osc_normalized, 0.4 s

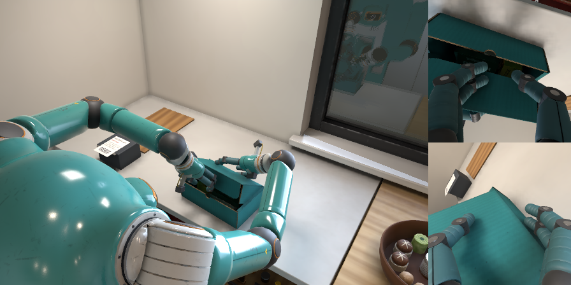R 595 9 98, 13 84 -53, 64 -48 -60, 77, tips 0 -47 145, 12 46 146, -12 47 147. L 458 26 113, 49 -4 -87, -13 98 -11, 35, tips 0 27 145, 12 -26 147, -12 -25 146. Base. Camera -226 -480 847, 69 46 -56, 56 -83 1

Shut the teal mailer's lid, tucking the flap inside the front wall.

[0.000, 0.000, 0.000, 0.000, 0.000, 0.000, -0.20, 0.000, 0.000, 0.000, 0.000, 0.000, 0.000, 0.000, -0.004, -0.006, 0.019, 0.000, -0.004, -0.002, -0.012, -0.001, 0.41, 0.000, 0.000, 0.000, 0.000, 0.000, 0.000, 0.000, -0.008, 0.001, 0.000, 0.000, 0.000]
